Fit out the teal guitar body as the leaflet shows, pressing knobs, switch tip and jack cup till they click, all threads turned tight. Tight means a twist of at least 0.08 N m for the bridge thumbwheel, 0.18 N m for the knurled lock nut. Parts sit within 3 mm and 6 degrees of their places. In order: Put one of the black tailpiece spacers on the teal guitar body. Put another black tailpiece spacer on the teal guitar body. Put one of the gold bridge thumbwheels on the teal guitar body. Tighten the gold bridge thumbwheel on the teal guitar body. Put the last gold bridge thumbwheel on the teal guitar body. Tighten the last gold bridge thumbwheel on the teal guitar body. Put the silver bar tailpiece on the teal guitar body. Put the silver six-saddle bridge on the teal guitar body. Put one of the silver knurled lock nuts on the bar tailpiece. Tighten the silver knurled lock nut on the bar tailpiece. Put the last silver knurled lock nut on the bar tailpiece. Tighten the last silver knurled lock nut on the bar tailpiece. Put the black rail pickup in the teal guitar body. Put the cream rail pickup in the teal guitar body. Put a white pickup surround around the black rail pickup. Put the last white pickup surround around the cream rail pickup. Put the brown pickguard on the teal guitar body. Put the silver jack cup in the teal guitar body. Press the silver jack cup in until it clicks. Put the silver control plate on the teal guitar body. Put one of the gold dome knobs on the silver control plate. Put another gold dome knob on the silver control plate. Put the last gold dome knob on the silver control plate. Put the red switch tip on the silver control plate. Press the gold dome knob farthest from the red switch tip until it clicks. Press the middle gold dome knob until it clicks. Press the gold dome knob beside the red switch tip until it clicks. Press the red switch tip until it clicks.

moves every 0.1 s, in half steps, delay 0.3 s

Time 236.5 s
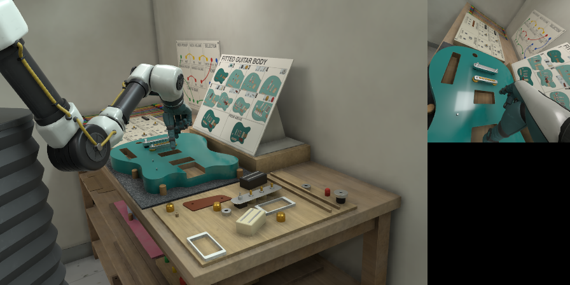C516 R469580527501600500502499600067t515491624i517603625m506544580r490540566l479539560e429554439

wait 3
B501499505
B504496518
B509492535
B512489550
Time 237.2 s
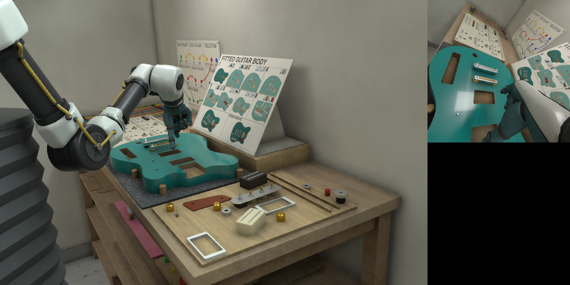C516 R469580527501600500502499600071t515488623i515604624m506543575r490540566l479539560e429554439

B515487561
B517486566
B517487566
B514488559
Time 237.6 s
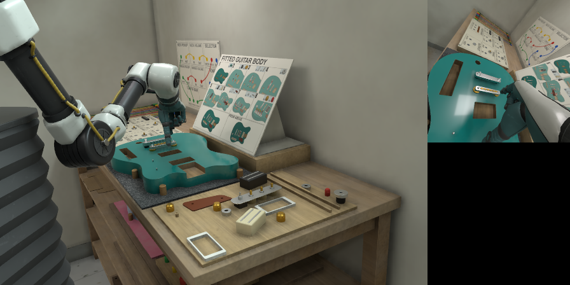C516 R462579538501600501493499600071t515488623i515604624m506543575r490540566l479539560e432554446

B511490548
B508493534
B504497516
hold
